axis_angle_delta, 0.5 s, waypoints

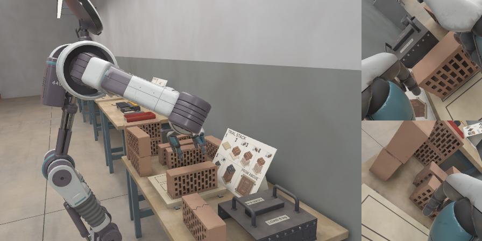R 470 -114 196, 18 -3 -98, 15 99 0, 53, tips 22 8 154, 21 107 155, 8 55 92. L 603 -136 197, 20 -4 -98, 16 99 -1, 52, tips 22 -9 153, 21 -108 155, 9 -55 92. Base. Camera -209 -1404 752, 47 85 -25, 87 -49 -5

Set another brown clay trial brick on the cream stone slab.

right position: 8.8 18.4 -1.1; rotation: 0.03 -0.17 -0.98 3.7; gripper: 5.2; thumb: 0.0 0.0 0.0; index: 0.0 0.0 0.0; middle: 0.0 0.0 0.0
left position: 8.9 17.3 -1.0; rotation: 0.01 -0.08 -1.00 3.8; gripper: 5.2; thumb: 0.0 0.0 0.0; index: 0.0 0.0 -0.1; middle: 0.0 0.0 0.0
base: 0.0 0.0 0.0
